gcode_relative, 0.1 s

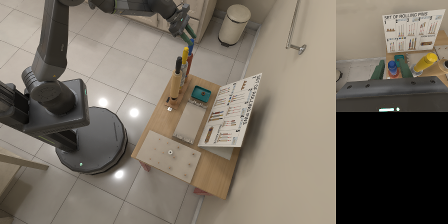R 753 81 371, 59 -44 -67, -60 -80 0, 38. Base. Camera 454 -541 1092, 13 36 -92, 97 -24 4

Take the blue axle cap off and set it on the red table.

G91 G1 X0.0 Y0.4 Z0.1 A0.0 B0.0 C0.0 S0.1
